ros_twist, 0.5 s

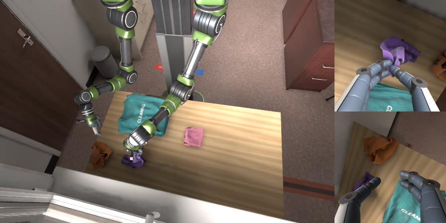R 581 -355 982, 17 0 -98, -85 -51 -15, 40, tips 0 -29 146, 12 28 147, -12 28 147. L 662 -93 940, 9 1 -100, 24 -97 1, 0, tips 0 5 145, 12 -5 147, -12 -7 147. Base. Camera 874 265 2022, -41 -20 -89, -22 97 -11

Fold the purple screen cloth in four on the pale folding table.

right_twist: {linear: {x: 0.000, y: 0.000, z: 0.000}, angular: {x: 0.00, y: 0.00, z: 0.00}}
right_gripper: {position: 0.040}
right_thumb: {thumb_x: 0.000, thumb_y: 0.000, thumb_z: 0.000}
right_index: {index_x: 0.000, index_y: 0.000, index_z: 0.000}
right_middle: {middle_x: 0.000, middle_y: 0.000, middle_z: 0.000}
left_twist: {linear: {x: 0.000, y: 0.000, z: 0.008}, angular: {x: 0.00, y: -0.01, z: 0.02}}
left_gripper: {position: 0.000}
left_thumb: {thumb_x: 0.000, thumb_y: 0.000, thumb_z: 0.000}
left_index: {index_x: 0.000, index_y: 0.000, index_z: 0.000}
left_middle: {middle_x: 0.000, middle_y: 0.000, middle_z: 0.000}
cmd_vel: {linear: {x: 0.000, y: 0.000}, angular: {z: 0.000}}
